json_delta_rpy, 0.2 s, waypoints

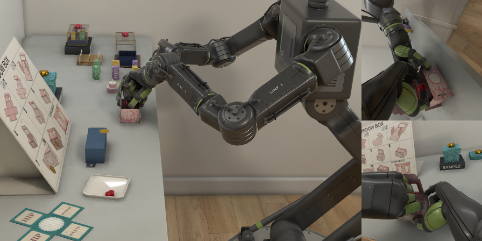R 562 -31 857, 7 76 -64, 100 -9 1, 31, tips 15 20 124, 15 88 125, 6 45 63, -10 43 56, -22 42 51. L 577 7 866, 61 1 -79, 0 100 1, 8, tips 18 -31 107, 19 -62 108, 7 -44 65, -10 -42 57, -22 -41 52. Base. Camera 570 1713 1576, -8 -91 -41, -100 8 4

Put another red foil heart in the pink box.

{"right": {"position": {"x": 0.0, "y": -0.1, "z": -0.4}, "rotation": {"roll": 0.0, "pitch": 0.1, "yaw": 0.0}, "grip": 0.17, "thumb": {"thumb_x": 0.8, "thumb_y": 9.6, "thumb_z": -1.5}, "index": {"index_x": 0.7, "index_y": -9.4, "index_z": 0.5}, "middle": {"middle_x": 0.0, "middle_y": 0.1, "middle_z": 0.8}, "ring": {"ring_x": -0.1, "ring_y": 0.3, "ring_z": -0.2}, "little": {"little_x": 0.4, "little_y": 0.0, "little_z": 0.1}}, "left": {"position": {"x": 0.4, "y": 0.0, "z": -2.0}, "grip": 0.00, "thumb": {"thumb_x": -0.1, "thumb_y": -2.8, "thumb_z": -1.9}, "index": {"index_x": 0.4, "index_y": 4.6, "index_z": -2.3}, "middle": {"middle_x": 0.0, "middle_y": -0.1, "middle_z": 0.0}, "ring": {"ring_x": -0.1, "ring_y": -0.2, "ring_z": -0.2}, "little": {"little_x": 0.5, "little_y": 0.4, "little_z": 0.8}}, "base": {"forward": 0.1, "left": 0.0, "turn_left": 0.0}}
